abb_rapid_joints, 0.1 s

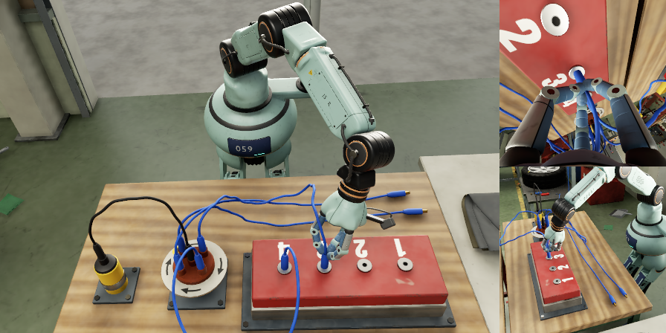R joints -26 43 65 -28 62 85, 621 203 158, 26 -28 -93, 64 -67 38, 1, tips 0 -3 143, 9 3 146, -12 5 146. Torso joints 285. Base. Camera 1177 102 960, -72 -7 -69, -3 100 -7
MoveAbsJ [-25.9,42.7,65.0,-27.8,61.7,84.5], vmax, fine, tool0;
g_MoveTo 1.1;
Set_thumb [0.0,-3.2,143.5];
Set_index [9.1,2.7,145.9];
Set_middle [-11.9,5.0,146.3];
Set_torso [285.2];
Set_base [0.0,0.0,0.0];

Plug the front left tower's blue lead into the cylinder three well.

MoveAbsJ [-25.9,42.8,64.9,-27.8,61.8,84.5], vmax, fine, tool0;
g_MoveTo 8.6;
Set_thumb [0.0,-16.2,146.5];
Set_index [13.1,7.7,145.9];
Set_middle [-13.9,8.0,146.3];
Set_base [-0.2,0.1,0.0];
